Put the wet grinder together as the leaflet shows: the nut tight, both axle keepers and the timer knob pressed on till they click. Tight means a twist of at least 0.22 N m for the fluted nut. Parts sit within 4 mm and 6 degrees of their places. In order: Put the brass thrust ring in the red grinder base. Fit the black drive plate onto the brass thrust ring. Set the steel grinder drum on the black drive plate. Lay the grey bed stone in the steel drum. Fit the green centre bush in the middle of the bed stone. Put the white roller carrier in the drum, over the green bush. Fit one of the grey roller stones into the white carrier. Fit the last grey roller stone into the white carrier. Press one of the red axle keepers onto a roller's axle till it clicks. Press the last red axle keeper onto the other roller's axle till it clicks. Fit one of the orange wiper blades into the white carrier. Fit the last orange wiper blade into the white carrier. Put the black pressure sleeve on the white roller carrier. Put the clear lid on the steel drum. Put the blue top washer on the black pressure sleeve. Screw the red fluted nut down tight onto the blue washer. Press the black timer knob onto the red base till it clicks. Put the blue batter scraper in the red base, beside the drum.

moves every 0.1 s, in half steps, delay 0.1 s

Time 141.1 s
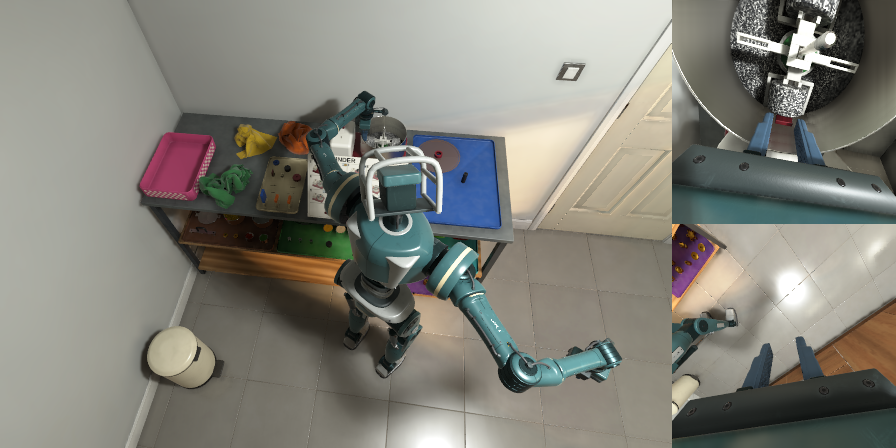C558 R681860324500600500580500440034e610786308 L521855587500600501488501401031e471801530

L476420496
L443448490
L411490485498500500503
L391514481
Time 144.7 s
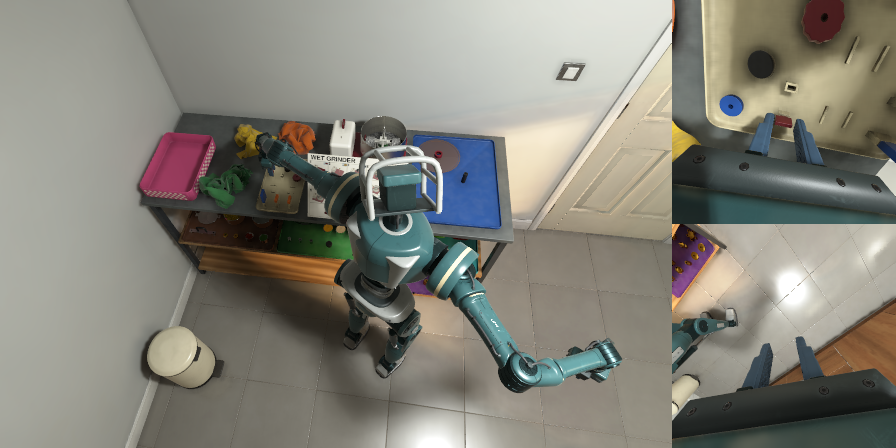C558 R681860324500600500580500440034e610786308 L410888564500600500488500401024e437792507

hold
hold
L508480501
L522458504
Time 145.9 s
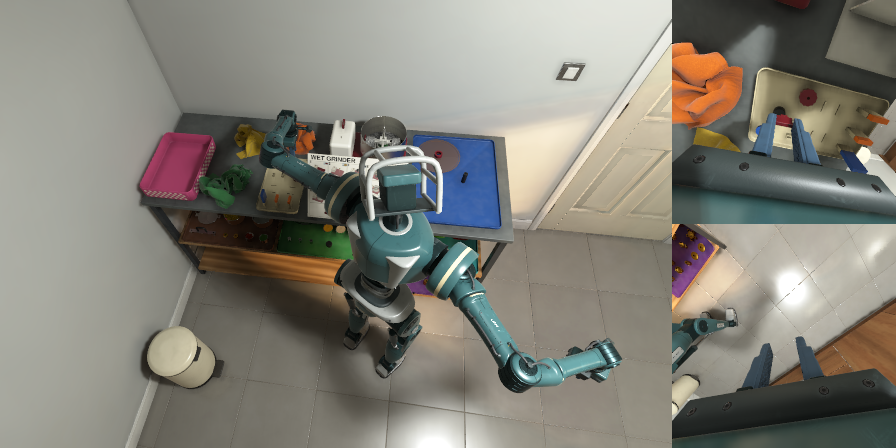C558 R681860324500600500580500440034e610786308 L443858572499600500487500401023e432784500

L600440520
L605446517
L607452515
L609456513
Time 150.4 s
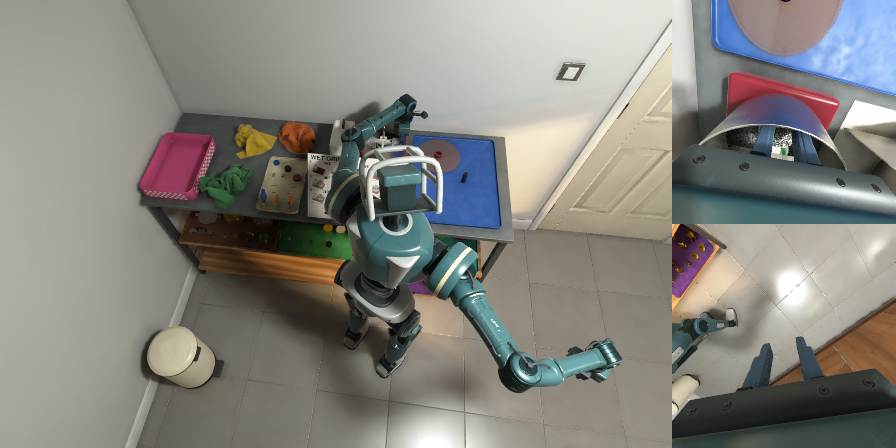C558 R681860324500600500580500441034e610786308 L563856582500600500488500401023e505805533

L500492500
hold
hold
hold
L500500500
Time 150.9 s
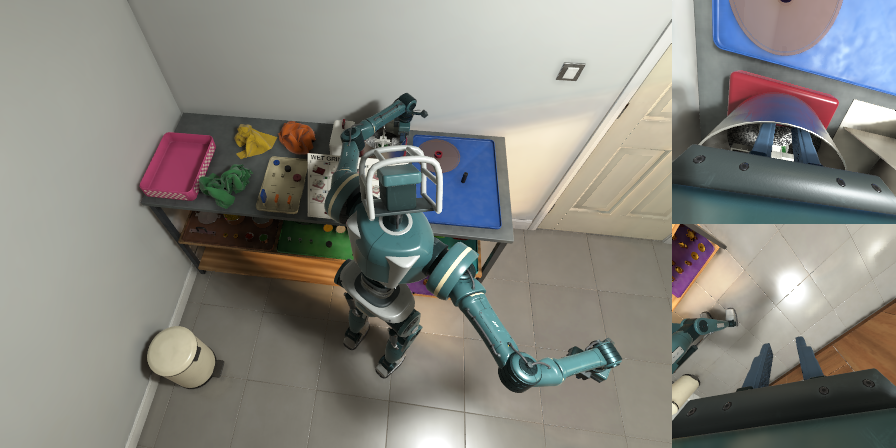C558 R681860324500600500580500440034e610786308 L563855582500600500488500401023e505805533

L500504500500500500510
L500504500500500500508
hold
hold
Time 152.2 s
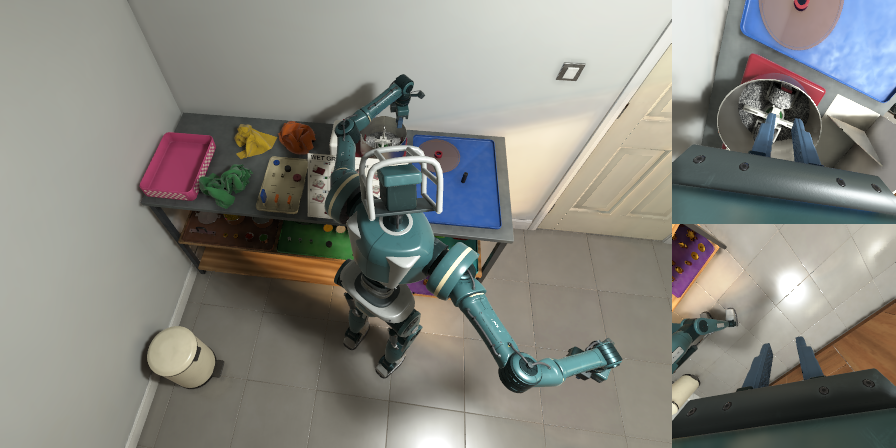C558 R681860324500600501580500440034e610786308 L555830581500600501508501400024e500795535

L382510490498474502500
L382512490500474502500
L382510490500476500500
L384510490498476500500
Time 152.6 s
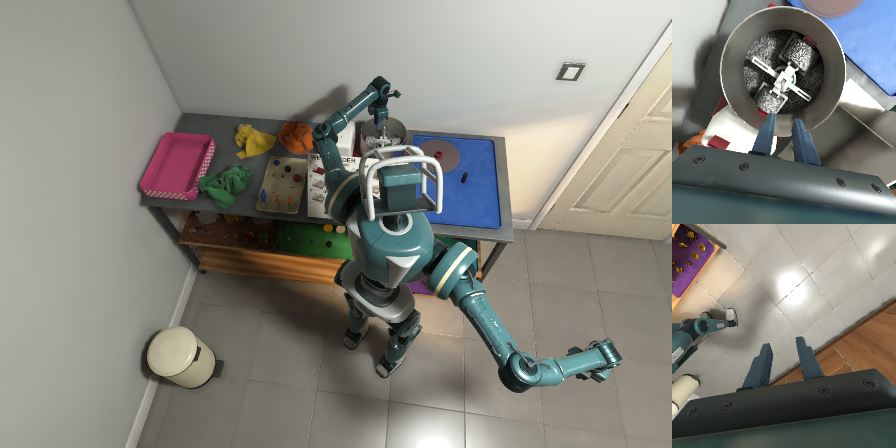C558 R681860324500600501580500440034e610786308 L531832580500600501527501404024e478797533

L384512492498476500500
L382512492500474500500
L384510490500474500500
L382510490500474500500
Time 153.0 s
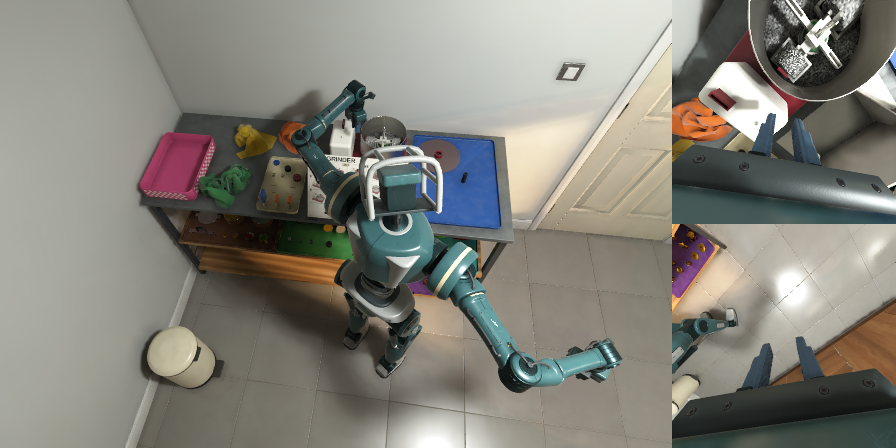C558 R681860324500600501580500440034e610786308 L504835578500600501546501411024e454795523

L384512492498476500500
L384512492498476500500
L382510490500476502500
L382510490500476502500
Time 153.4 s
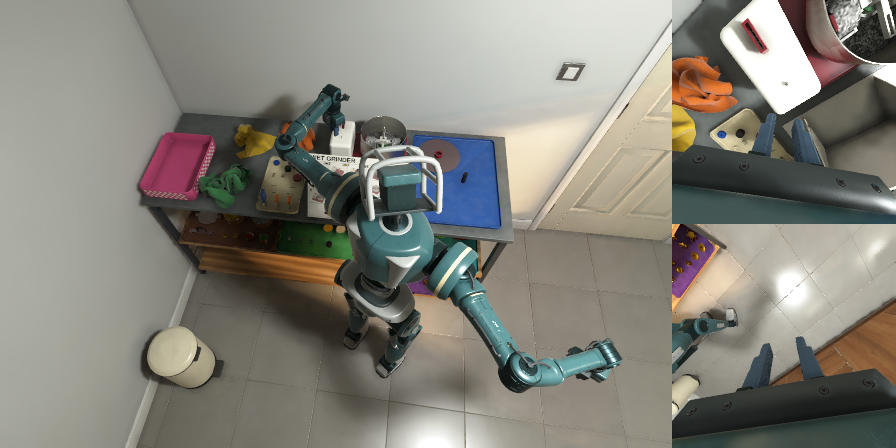C558 R681860324500600501580500440034e610786308 L480837576500600500561500420024e441789512

L384510490500474500500e458478454
L384512490500474500500
L385516484500474500500
L388522475500472500500
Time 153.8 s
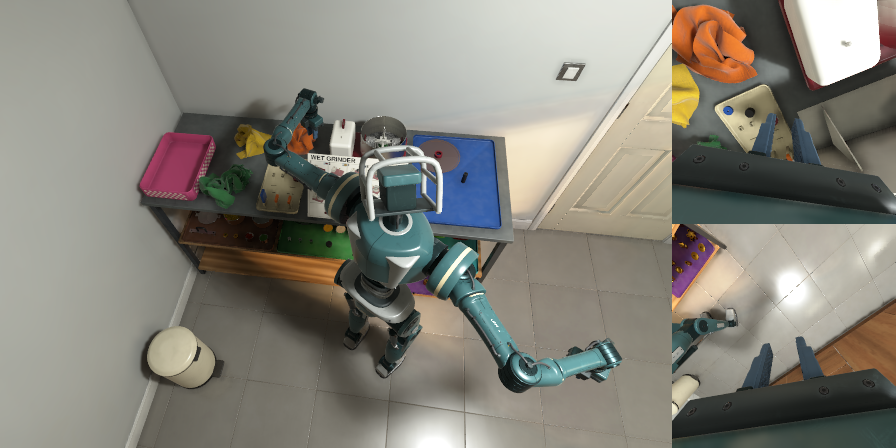C558 R681860324500600501580500440034e610786308 L456840573500600500574500433024e433784502

L402532458500470500500
L416542439500470502500
L440552422500470502500
L463558412500472500500e471480427
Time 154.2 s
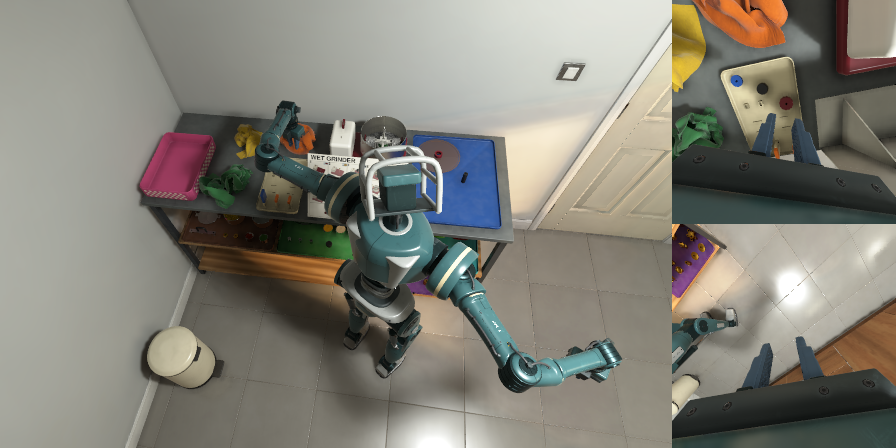C558 R681860324500600501580500440034e610786308 L438848562500600500587500451024e427778489

L480564403500472500500
L490564404500474500500
L496564403500476500500
L496562403500476500500
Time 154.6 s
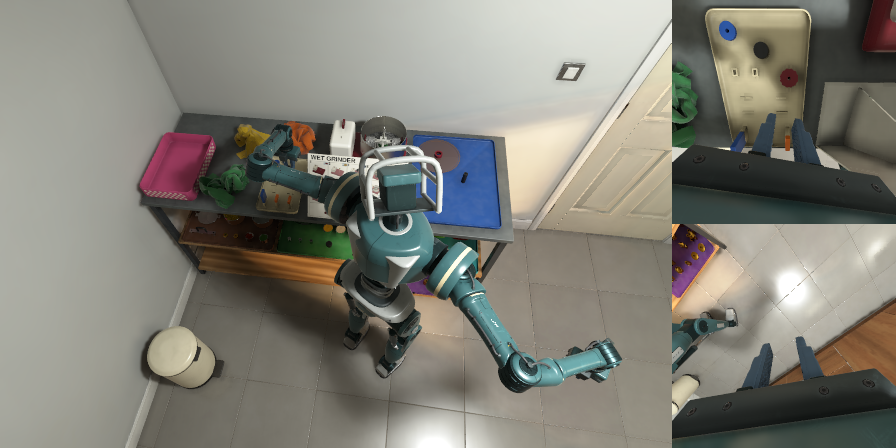C558 R681860324500600500580500440034e610786308 L435860545500600500594500466024e423775478

L494562403500476500500
L493560407500476500500
L496552423500480500500e497496468
L498538441500486500500e498500478
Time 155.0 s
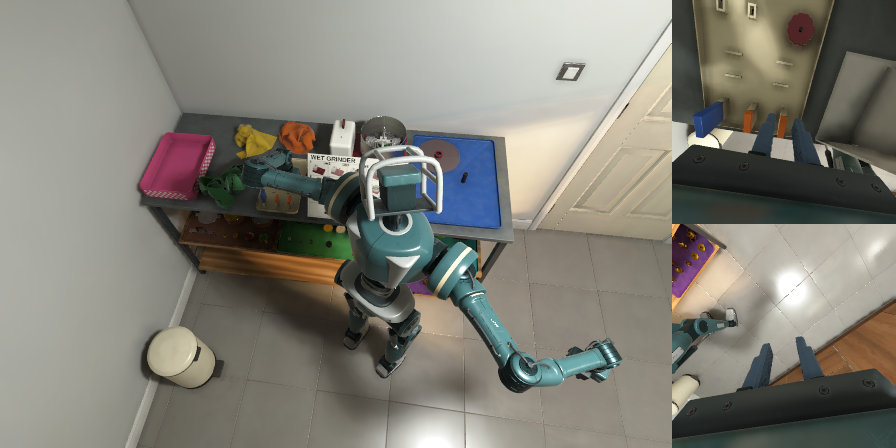C558 R681860324500600501580500440034e610786308 L434873525500600501599501483024e422772468

L499520470500492498500e499500488
Le500500498
L500500500498500500500
hold
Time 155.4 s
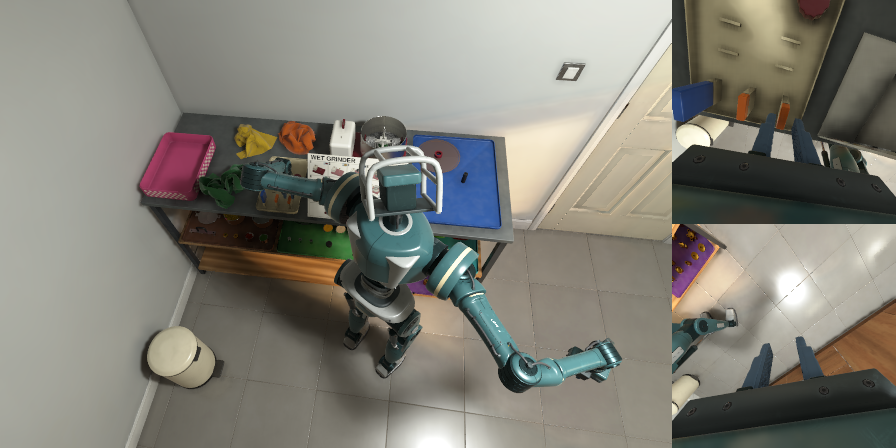C558 R681860324500600500580500440034e610786308 L434877519500600500599500488024e422771465

hold
L498512500
L498526500500502500500
L498532500500504500500
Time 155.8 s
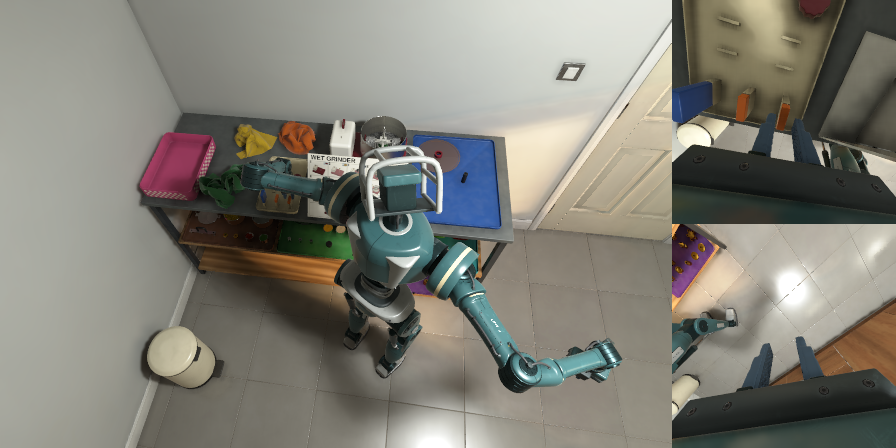C558 R681860324500600501580500440034e610786308 L434879519500600500599500488024e422772466

L498528500
L498516500
hold
hold
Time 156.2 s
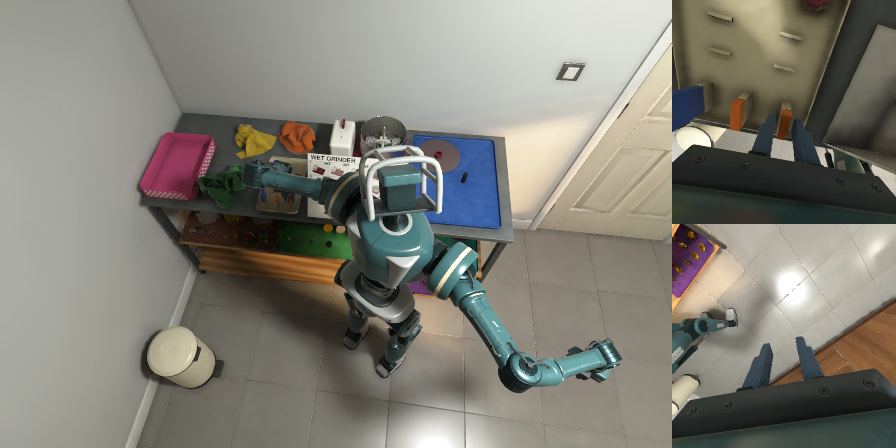C558 R681860324500600500580500440034e610786308 L434883519500600500599500486024e422774469

L500500500500500500476
hold
hold
hold
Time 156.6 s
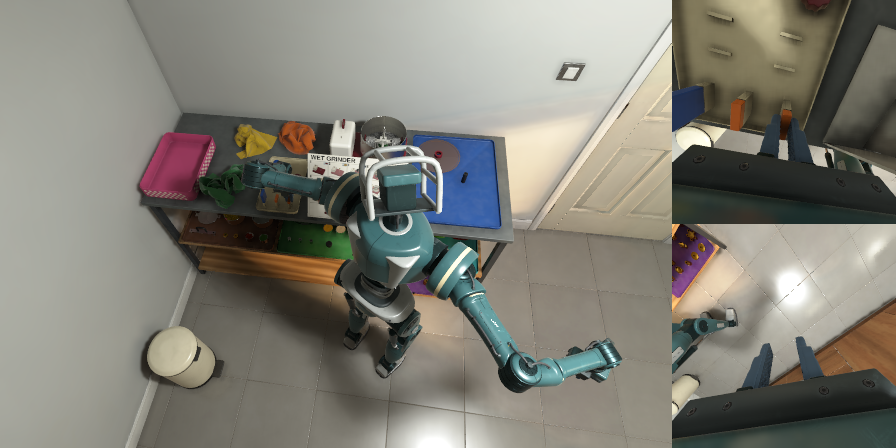C558 R681860324500600500580500440034e610786308 L434883519500600500599500486011e422774469

hold
hold
L500478500e500492484
L500456502e499484470
L499440506
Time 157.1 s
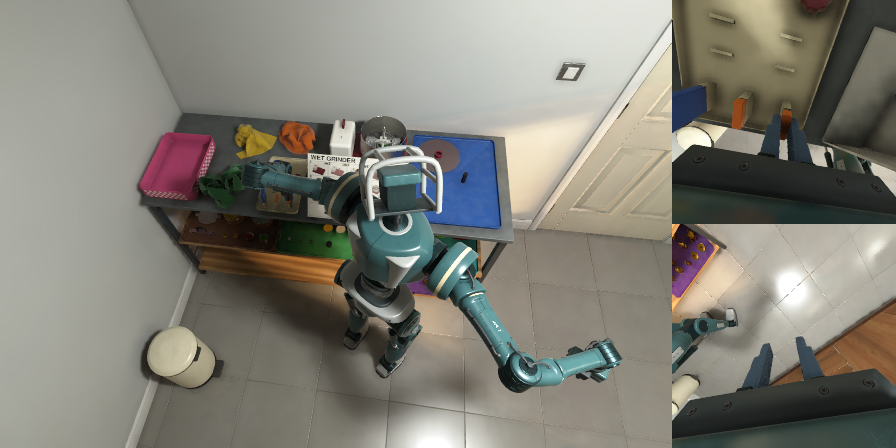C558 R681860324500600500580500440034e610786308 L433881519500600500599500486011e422773468

L502440518
L503444551
L506450581
L508454599500500500500
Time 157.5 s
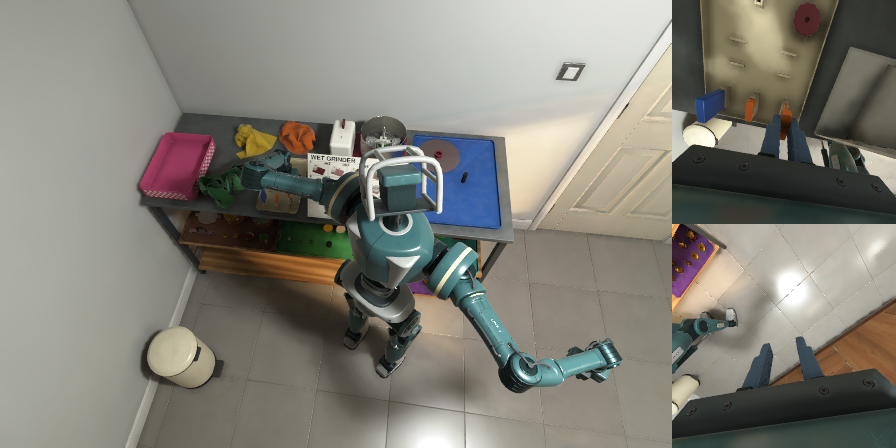C558 R681860324500600501580500440034e610786308 L434867529500600500599500486011e422770467

L508454601
L506454601
L508452603
L512452602e517528568
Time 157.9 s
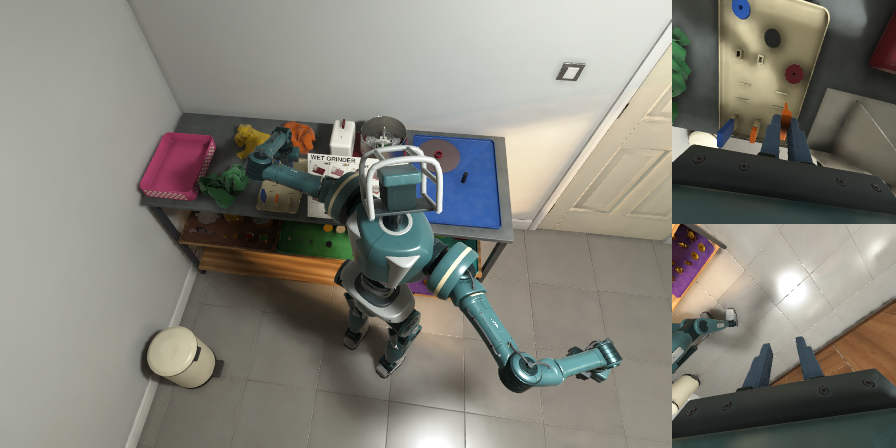C558 R681860324500600501580500440034e610786309 L435858547500600500599500486011e424773477

L520452599e521532568
L537452592
L554456584
L573460570
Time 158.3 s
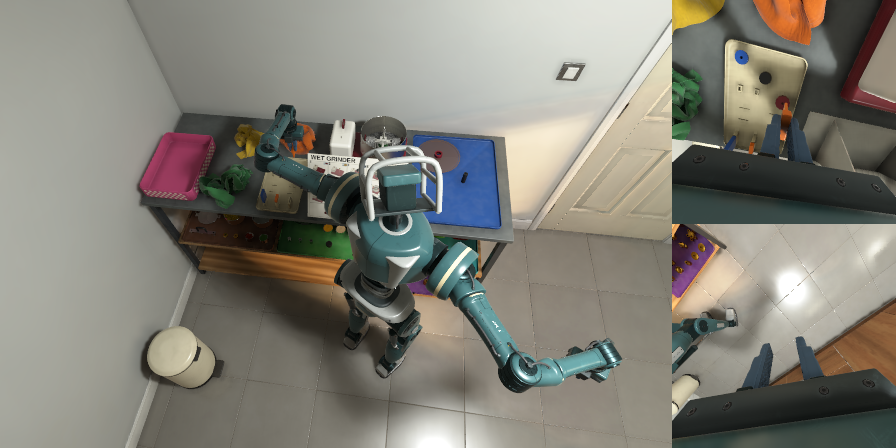C558 R681860324500600500580500440034e610786308 L443847569500600500599500486011e430781496

L589464557502498500500
L598470542
L603474533
L608476527
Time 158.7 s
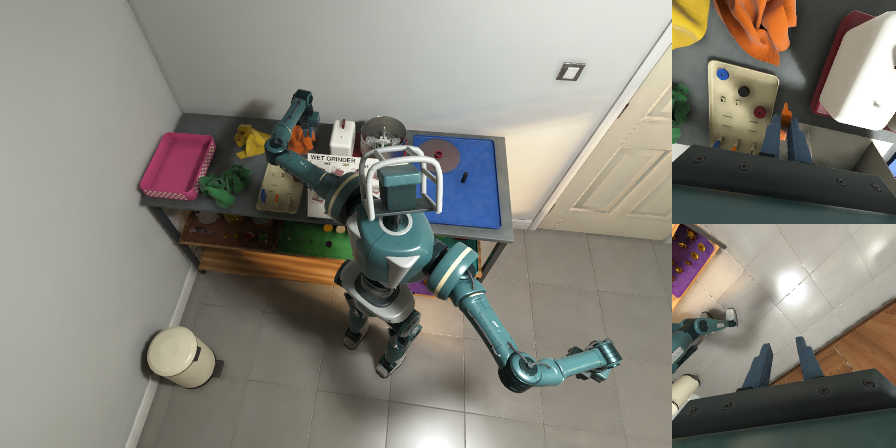C558 R681860324500600500580500440034e610786308 L459841578500600500599500487011e435785505

L610476527500500500500
L606476527
L608476527
L608476525
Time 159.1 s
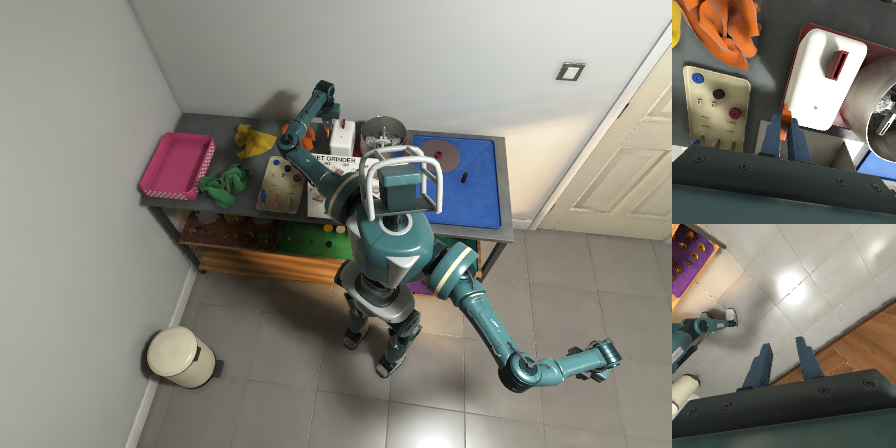C558 R681860324500600500580500440034e610786308 L482836583500600500599500487011e446792516

L610476525e579514552
L606476525
L608478525
L608488525
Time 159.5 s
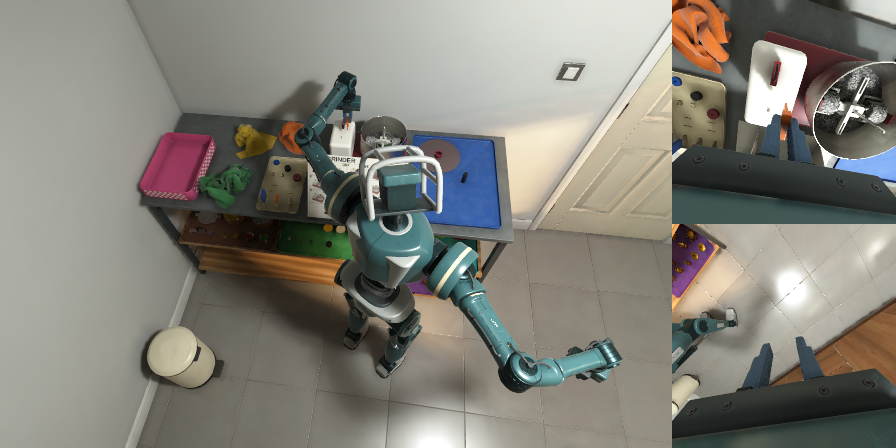C558 R681860324500600500580500440034e610786308 L507830589500600500599500487011e467795529

L608500527
L604522525
L600540524502498500500
L590558521
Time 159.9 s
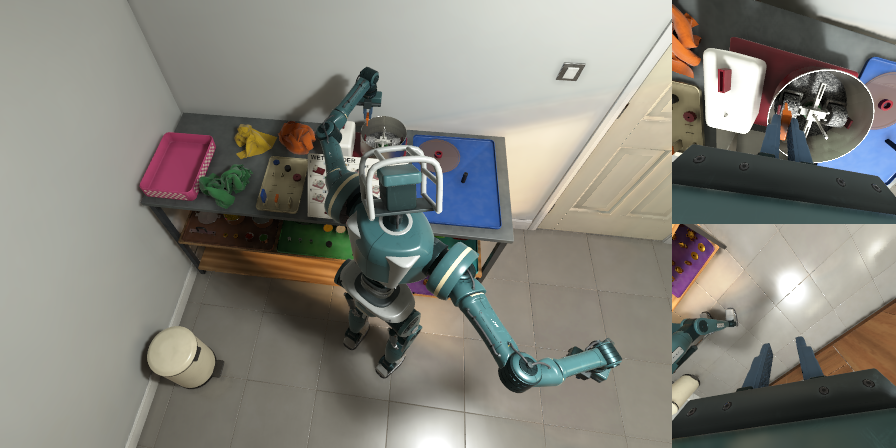C558 R681860324500600500580500440034e610786308 L526832594500600500599500487011e482796534

L581566518
L563560514
L545546513
L521524506
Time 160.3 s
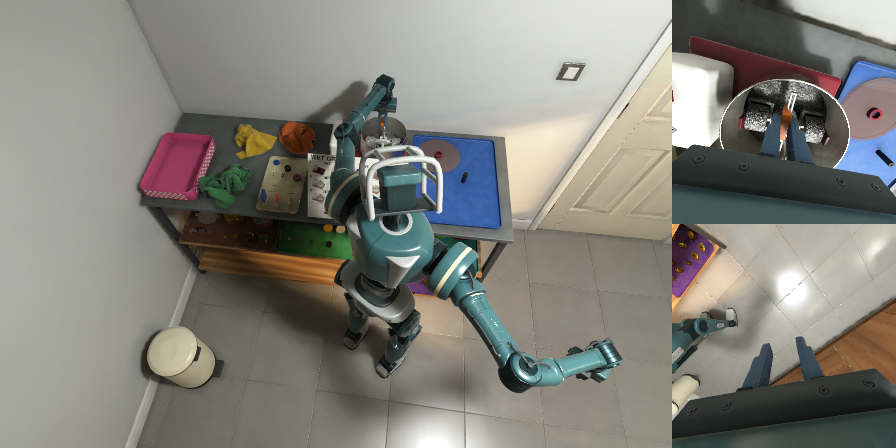C558 R681860324500600500580500440034e610786308 L542844597500600500599500488011e500799535

L508508503
hold
L500500500
L500502500
L502512502
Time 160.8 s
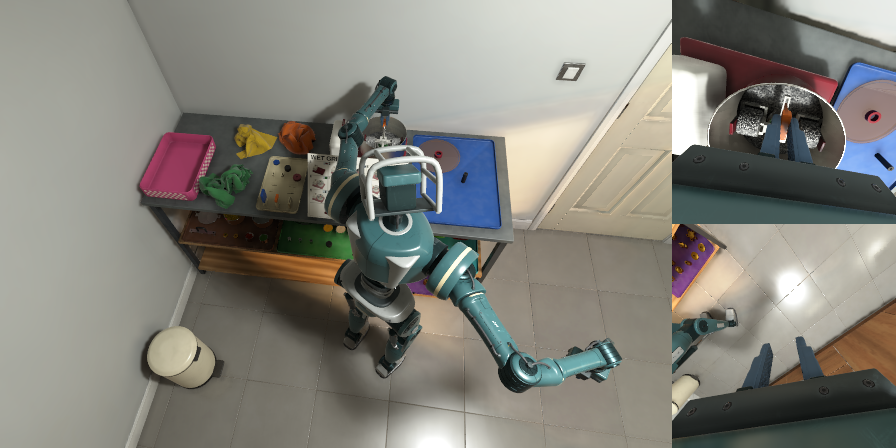C558 R681860324500600500580500440034e610786308 L544846598500600500599500488011e504799534

L504522502500500498500
L504526502
L500526502
L500536500
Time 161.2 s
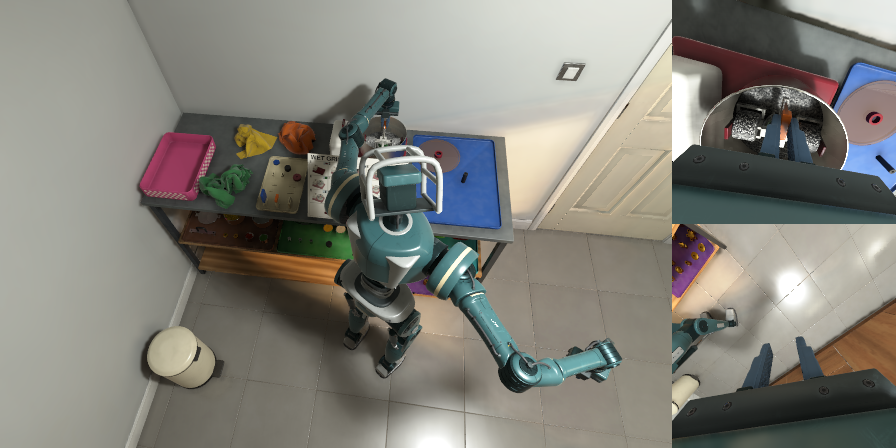C558 R681860324500600500580500440034e610786308 L544850598501600501599499488011e505801534

L498546498
L500540500
L500528500
L500514500
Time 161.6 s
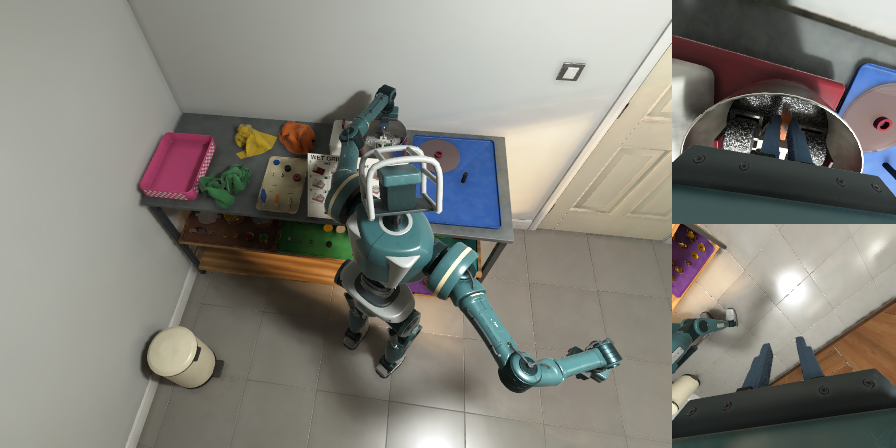C558 R681860324500600500580500440034e610786308 L544858598501600501599499488011e505805533

hold
hold
L500502500500500500510
hold
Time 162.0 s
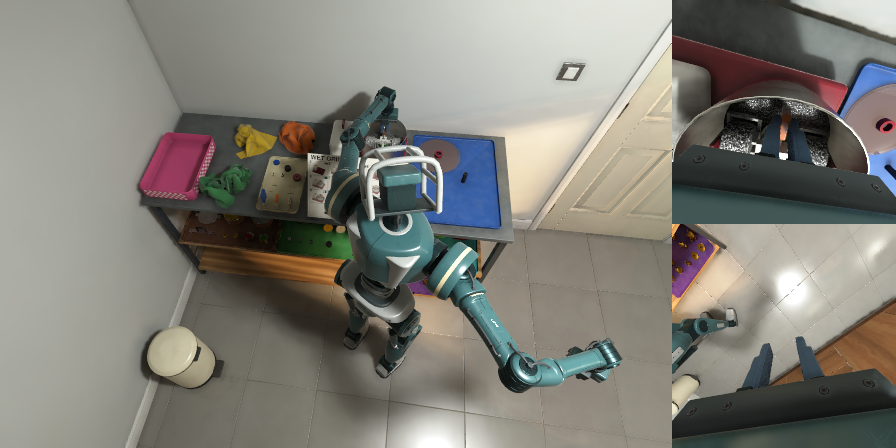C558 R681860324500600500580500440034e610786308 L544860598501600501599499488011e505805533

hold
hold
L498486500
L496462500
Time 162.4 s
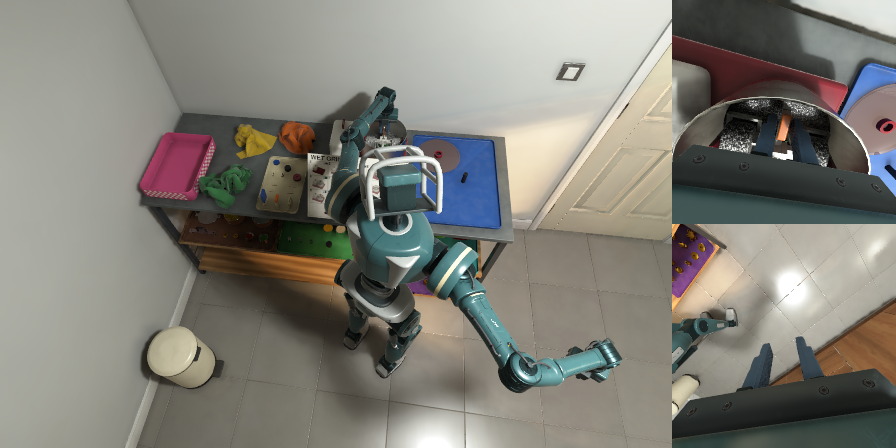C558 R681860324500600500580500440034e610786308 L544860598501600501599499488021e505805533

L478438496e463474508
L451426489
L423426482498500500503
L414430479
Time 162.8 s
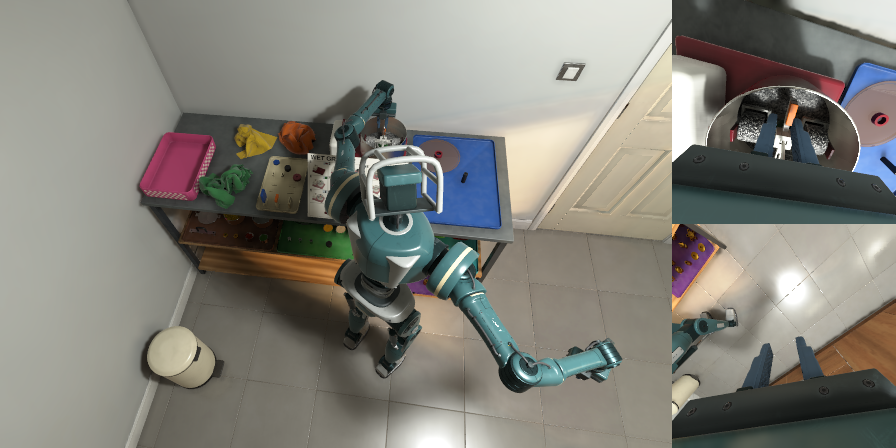C558 R681860324500600501580500440034e610786309 L537847597501600501599499488021e492800534

L406442476
L398460476
L392482475
L390502475
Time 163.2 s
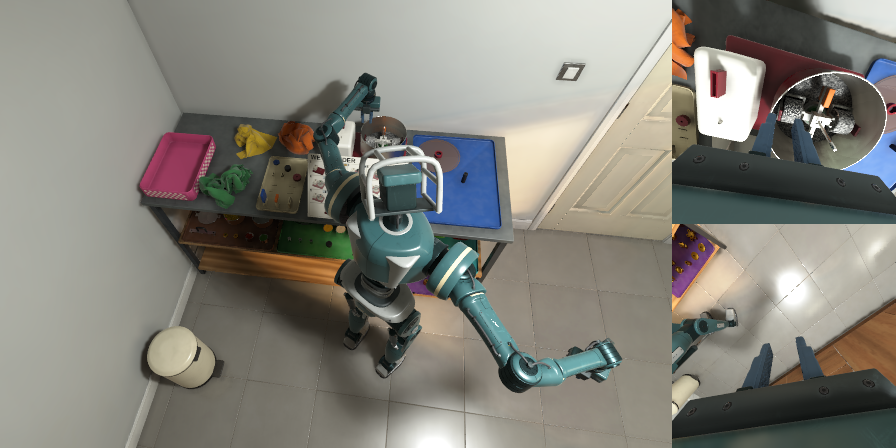C558 R681860324500600501580500440034e610786309 L520837593501600501599499488024e477799532

L388514473
L388520473
L390522473
L390522475
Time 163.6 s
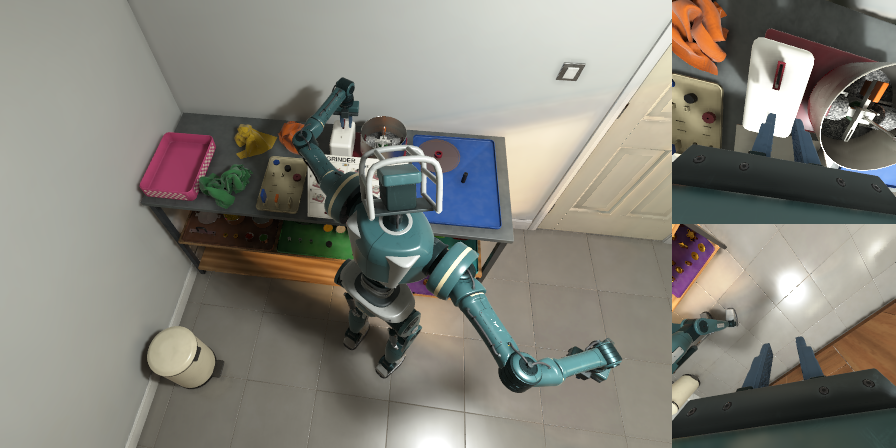C558 R681860324500600501580500440034e610786309 L497839587501600501599499488024e457797524

L388522475
L388522473
L392522473
L390522473e455466451
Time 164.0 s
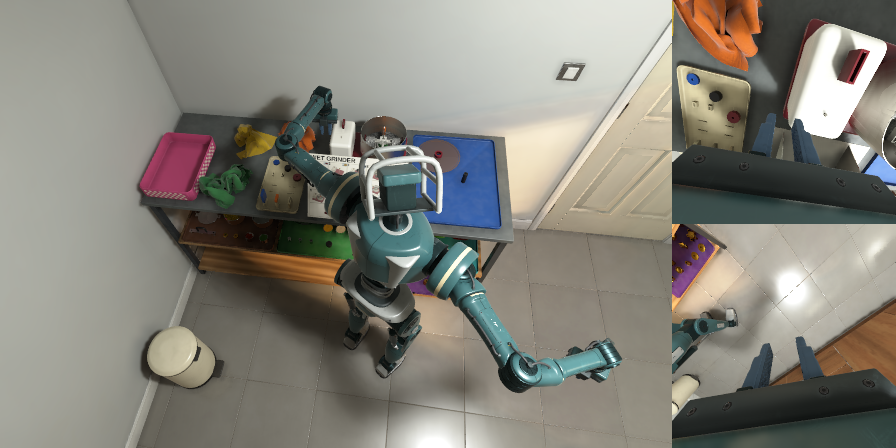C558 R681860324500600501580500440034e610786308 L474844582501600500599499487024e442790513

L390522471
L393526465
L398530454500500502500
L407534442
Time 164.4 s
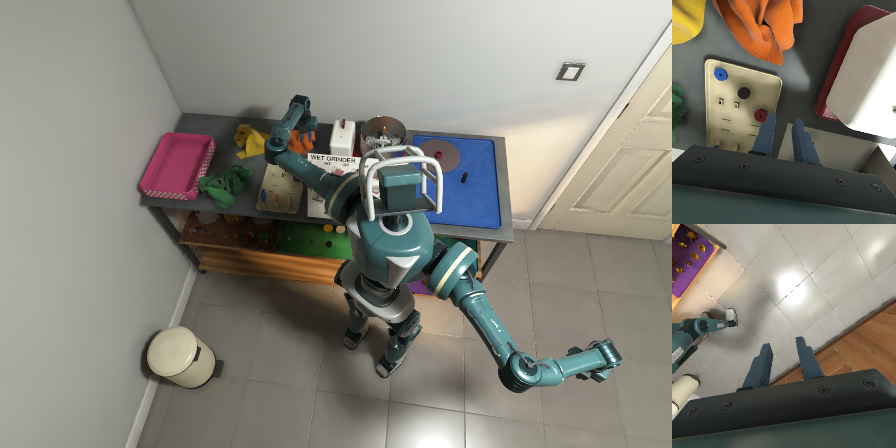C558 R681860324500600501580500440034e610786308 L449850575501600500599499488024e433781501

L421538430
L432542421
L443546412e474478437
L453546405e476480435
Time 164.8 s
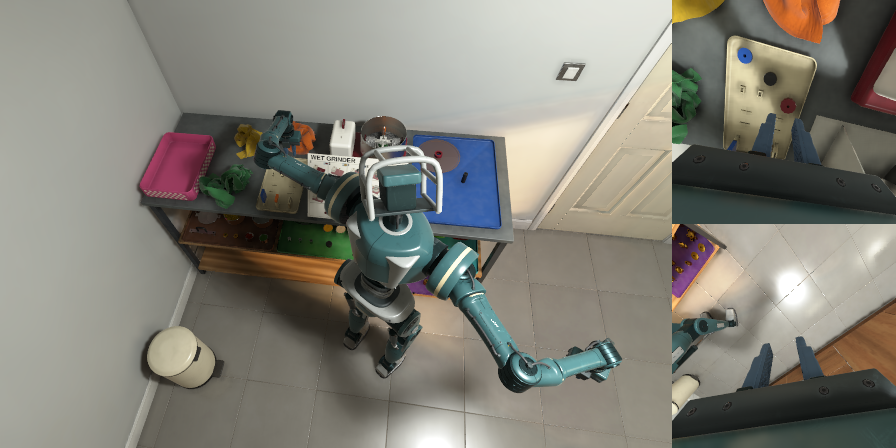C558 R681860324500600501580500440034e610786308 L433858560500600500599500488024e427774488

L462548402
L466548402
L466548402
L464548400
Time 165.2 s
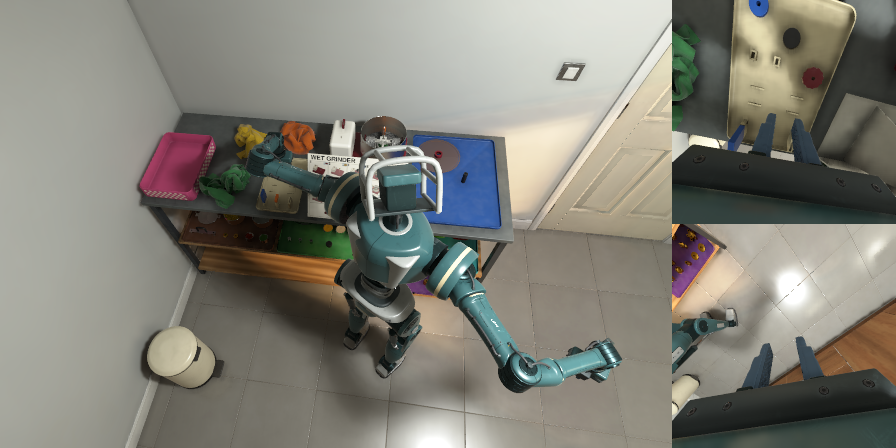C558 R681860324500600501580500440034e610786308 L426867542500600501599500488024e424771479

L469540412
L475534429
L486522456
L494510481
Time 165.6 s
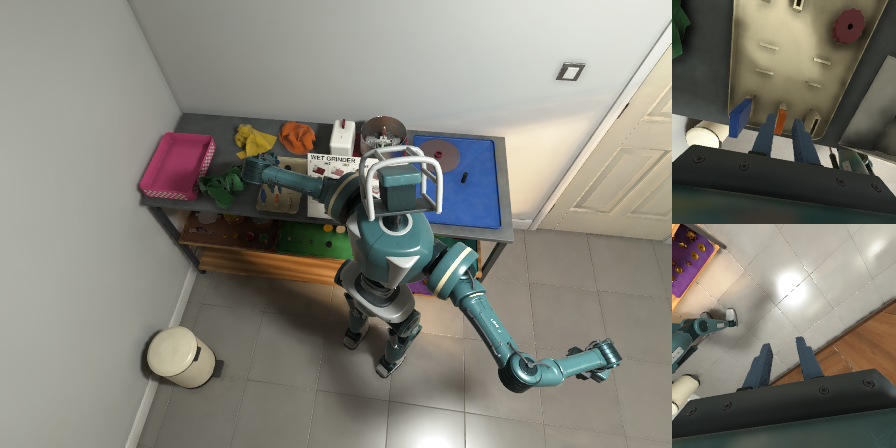C558 R681860324500600501580500440034e610786308 L419876524500600501599500488024e423769469

hold
hold
L500500500
L500502500
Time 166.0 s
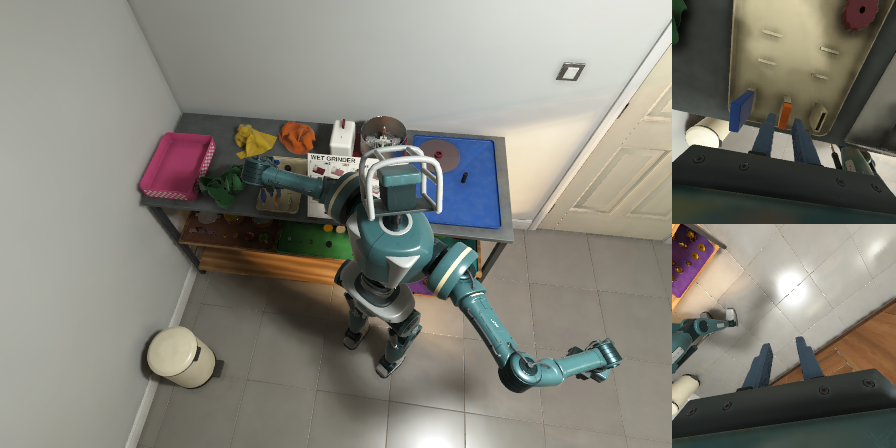C558 R681860324500600500580500440034e610786308 L419877522500600500599500488024e423769468

L500512500498502500500
L500522500
L500528500500502502500
L500528500
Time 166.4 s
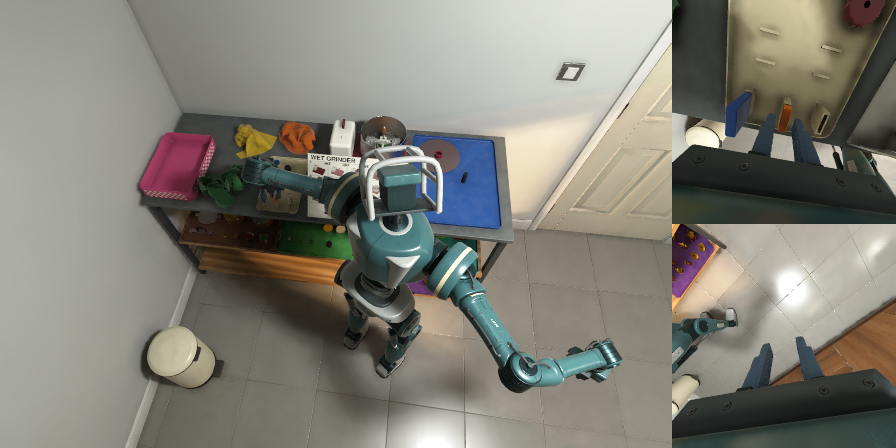C558 R681860324500600500580500440034e610786308 L419880522500600500599500487024e423770470

hold
L500506500
L500500500
L500500500500500500476
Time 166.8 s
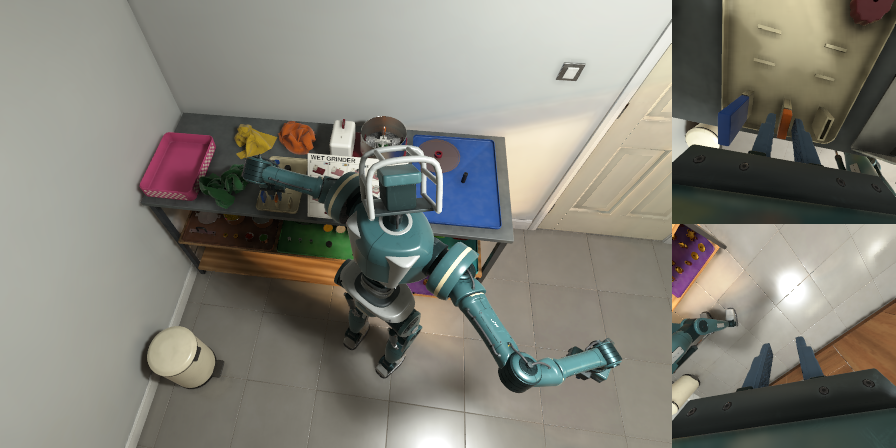C558 R681860324500600500580500440034e610786308 L419883522499600500599501486024e423772472

hold
hold
hold
hold
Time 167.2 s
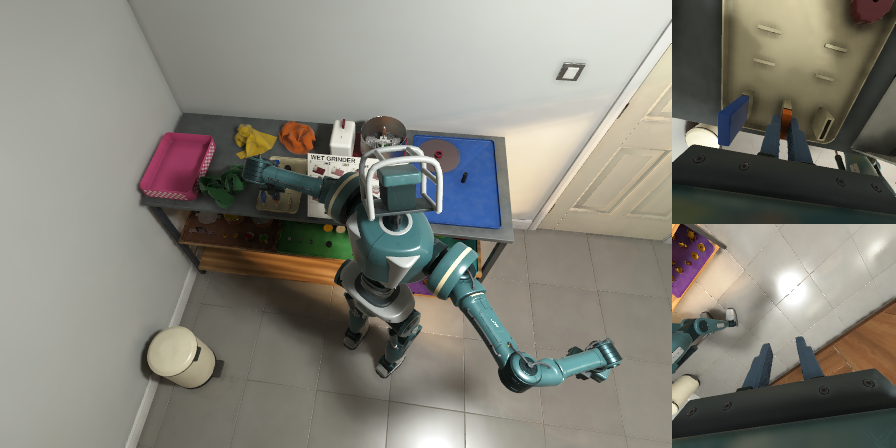C558 R681860324500600500580500440034e610786308 L419883522499600500599501486011e423772472

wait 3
L500476500
L500452500
L500436500
L502428500
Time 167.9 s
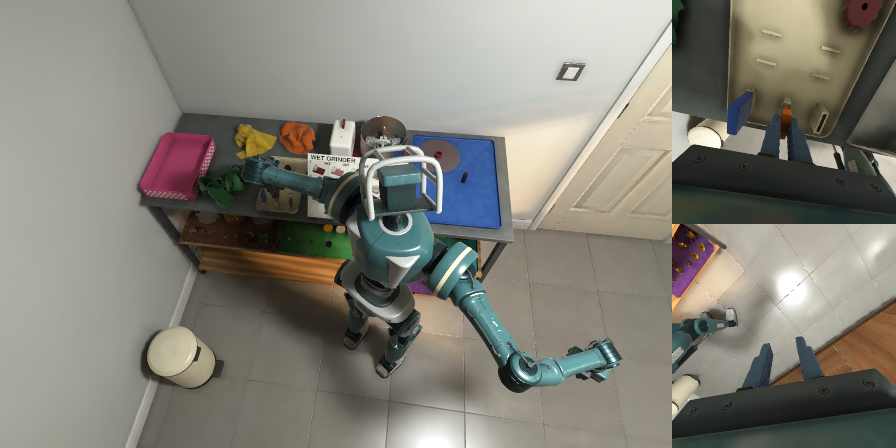C558 R681860324500600500580500440034e610786308 L419875522499600500599501486011e423767468

L505414507
L511402515
L526408537
L544424561
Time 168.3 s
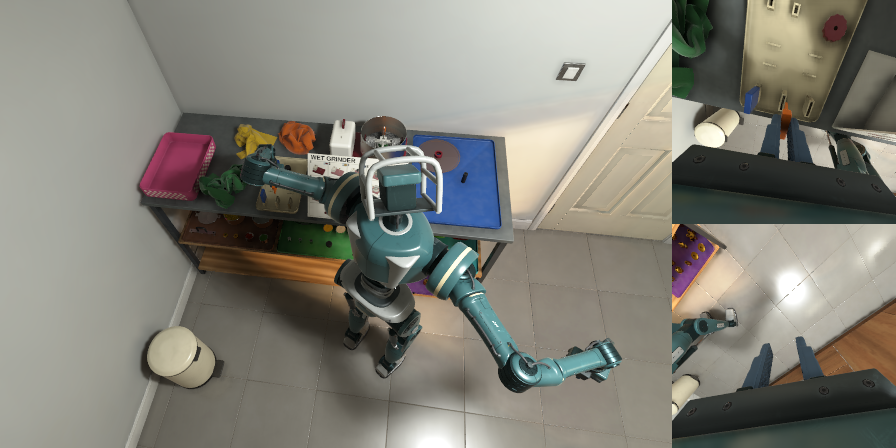C558 R681860324500600500580500440034e610786308 L420858524499600500599501486011e425761463

L558438578
L562444585
L564446587
L562446587
